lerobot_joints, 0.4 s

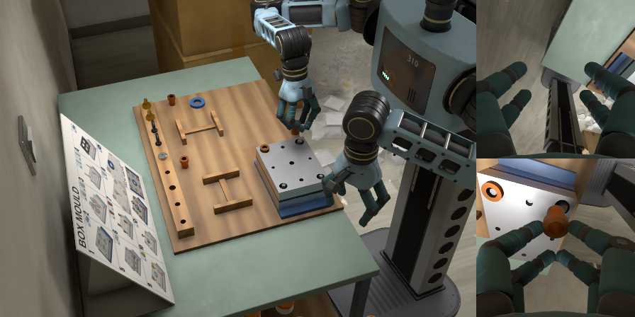R joints 76 44 -68 128 -87 95 73, 347 -74 160, -3 20 -98, -99 -17 -1, 24, tips 19 -19 131, 19 20 131, -19 8 127, -19 -8 127. L joints 110 66 -89 111 -75 105 -20, 420 279 247, -1 0 -100, 39 -92 0, 61, tips 19 39 131, 19 -39 131, -19 -38 131, -19 38 131. Torso joints 725. Base. Camera 872 857 1037, -26 -68 -68, -92 38 -4
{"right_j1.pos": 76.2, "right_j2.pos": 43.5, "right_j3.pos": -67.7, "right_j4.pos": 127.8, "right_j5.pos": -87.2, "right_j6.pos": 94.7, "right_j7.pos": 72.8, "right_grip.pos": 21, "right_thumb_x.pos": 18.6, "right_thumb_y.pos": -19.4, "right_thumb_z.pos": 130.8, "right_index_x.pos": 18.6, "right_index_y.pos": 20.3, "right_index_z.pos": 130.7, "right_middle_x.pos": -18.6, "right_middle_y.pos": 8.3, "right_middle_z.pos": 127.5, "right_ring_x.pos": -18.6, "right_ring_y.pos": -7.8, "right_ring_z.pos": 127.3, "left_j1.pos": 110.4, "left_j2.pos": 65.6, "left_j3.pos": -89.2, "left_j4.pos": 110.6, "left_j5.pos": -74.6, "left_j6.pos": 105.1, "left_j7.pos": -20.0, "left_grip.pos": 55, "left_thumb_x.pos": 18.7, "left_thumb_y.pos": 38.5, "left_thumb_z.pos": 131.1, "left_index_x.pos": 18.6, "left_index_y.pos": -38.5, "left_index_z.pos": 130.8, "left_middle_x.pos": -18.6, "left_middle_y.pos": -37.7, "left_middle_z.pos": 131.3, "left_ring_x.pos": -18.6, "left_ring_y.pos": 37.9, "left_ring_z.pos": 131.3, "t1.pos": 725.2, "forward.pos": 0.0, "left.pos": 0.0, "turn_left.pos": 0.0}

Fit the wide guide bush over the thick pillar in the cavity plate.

{"right_j1.pos": 74.0, "right_j2.pos": 43.4, "right_j3.pos": -69.6, "right_j4.pos": 129.7, "right_j5.pos": -89.9, "right_j6.pos": 92.8, "right_j7.pos": 74.2, "right_grip.pos": 8, "right_thumb_x.pos": 18.6, "right_thumb_y.pos": -11.4, "right_thumb_z.pos": 128.3, "right_index_x.pos": 18.6, "right_index_y.pos": 7.3, "right_index_z.pos": 126.8, "right_middle_x.pos": -18.6, "right_middle_y.pos": 6.3, "right_middle_z.pos": 126.5, "right_ring_x.pos": -18.6, "right_ring_y.pos": -6.8, "right_ring_z.pos": 127.3, "left_j1.pos": 110.4, "left_j2.pos": 65.6, "left_j3.pos": -89.1, "left_j4.pos": 110.7, "left_j5.pos": -74.6, "left_j6.pos": 105.1, "left_j7.pos": -20.0, "left_grip.pos": 55, "left_thumb_x.pos": 18.7, "left_thumb_y.pos": 38.5, "left_thumb_z.pos": 131.1, "left_index_x.pos": 18.6, "left_index_y.pos": -38.6, "left_index_z.pos": 130.8, "left_middle_x.pos": -18.6, "left_middle_y.pos": -37.7, "left_middle_z.pos": 131.3, "left_ring_x.pos": -18.6, "left_ring_y.pos": 38.0, "left_ring_z.pos": 131.3, "t1.pos": 725.2, "forward.pos": 0.0, "left.pos": -0.1, "turn_left.pos": 0.0}
